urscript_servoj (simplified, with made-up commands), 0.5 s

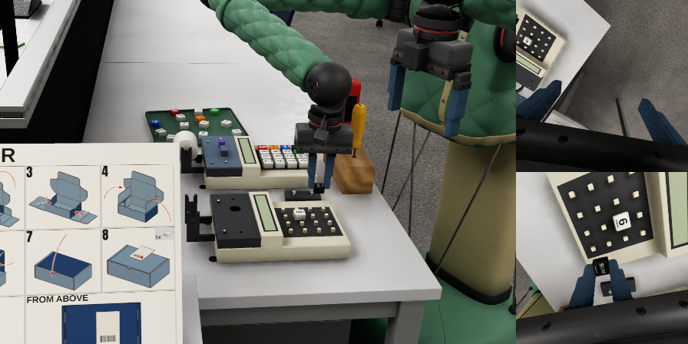R joints 96 12 -101 103 -87 79 30, 655 171 95, 0 -1 -100, 86 -50 0, 21. L joints 109 67 -90 103 -79 105 -142, 716 467 353, 0 0 -100, 0 100 0, 110. Torso joints 523. Base. Camera 1478 1146 711, -51 -74 -43, -84 55 5
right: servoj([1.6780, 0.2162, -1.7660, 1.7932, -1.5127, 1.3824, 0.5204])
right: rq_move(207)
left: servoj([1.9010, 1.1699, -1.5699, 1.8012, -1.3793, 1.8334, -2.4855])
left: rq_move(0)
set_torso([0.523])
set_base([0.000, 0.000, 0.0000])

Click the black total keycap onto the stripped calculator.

right: servoj([1.6550, 0.1777, -1.7740, 1.7628, -1.5340, 1.3702, 0.4435])
right: rq_move(255)
left: servoj([1.9017, 1.1692, -1.5696, 1.8025, -1.3789, 1.8337, -2.4837])
set_base([0.000, 0.000, -0.0001])
